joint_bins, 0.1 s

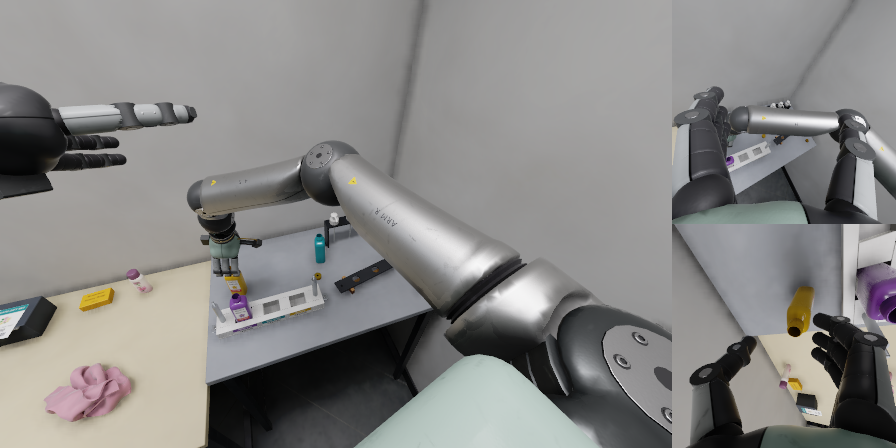R joints 96 1 -123 57 -54 7 -3, 726 -30 1021, 32 3 -95, -86 43 -28, 65, tips 0 -42 145, 23 41 146, 0 41 146, -23 41 147. L joints 94 45 -46 127 -66 -7 -126, 514 7 1493, 57 -75 -32, -68 -66 33, 126, tips 0 76 145, 23 -74 147, 0 -74 147, -23 -74 147. Torso joints 875. Base. Camera 129 -40 1610, 64 -39 -66, -52 -86 0

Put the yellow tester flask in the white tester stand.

128 127 128 127 128 129 128 134 128 128 128 128 128 128 128 128 128 128 128 128 128 128 128 128 128 128 128 255 128 128 128 128 128 128 128 128 128 128 128 128 128 128 128 128
